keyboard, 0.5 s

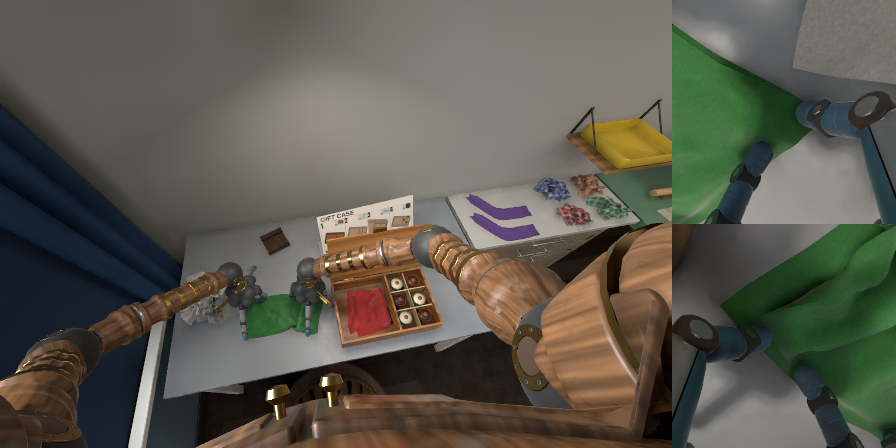R -118 1103 368, -10 99 -1, -99 -10 -6, 35, tips 0 -28 179, 146 0 158, 0 27 179, -146 0 158. L -355 1105 354, -1 100 0, -100 -1 -6, 37, tips 0 28 179, 146 0 158, 0 -28 179, -146 0 157. Base. Camera 1125, 0 83 56, 100 0 0

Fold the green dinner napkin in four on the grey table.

R> r13 z3 thumb 0 2 0 L> r12 s1 middle 1 0 -1
